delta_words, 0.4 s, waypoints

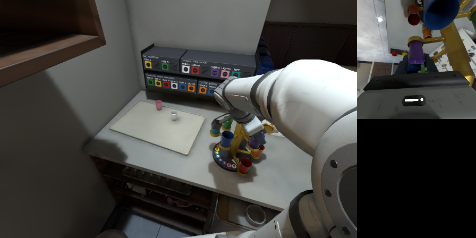R 273 393 390, 60 79 8, -13 0 99, 43. Base. Head -6 39. Camera 621, 0 63 77, 100 0 0

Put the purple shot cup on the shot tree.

R right 0 tipaway 0 open 15 B499500500
